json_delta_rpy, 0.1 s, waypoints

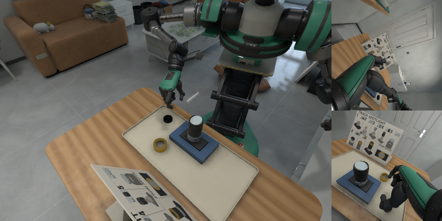R 491 -203 148, 16 30 -94, 98 -17 11, 36, tips 15 12 112, 15 82 113, 6 43 74, -10 41 65, -22 39 59. L 495 239 334, 12 -98 17, -95 -6 32, 96, tips 15 12 123, 21 -106 124, 4 -106 125, -13 -107 122, -28 -104 102. Base. Camera 991 10 667, -62 -33 -71, -44 90 -3

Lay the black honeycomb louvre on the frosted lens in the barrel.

{"right": {"position": {"x": -4.6, "y": -13.4, "z": -30.0}, "rotation": {"roll": 2.7, "pitch": 0.4, "yaw": -15.0}, "thumb": {"thumb_x": -0.1, "thumb_y": -0.1, "thumb_z": -0.5}, "index": {"index_x": 0.1, "index_y": -0.4, "index_z": -0.4}, "middle": {"middle_x": 0.0, "middle_y": 0.2, "middle_z": -0.3}, "ring": {"ring_x": -0.1, "ring_y": -0.2, "ring_z": -1.3}, "little": {"little_x": 0.2, "little_y": 0.0, "little_z": 0.1}}, "left": {"position": {"x": 0.7, "y": 0.4, "z": -0.3}, "rotation": {"roll": -0.1, "pitch": 0.0, "yaw": -0.7}}, "base": {"forward": -0.2, "left": 0.0, "turn_left": 0.0}}
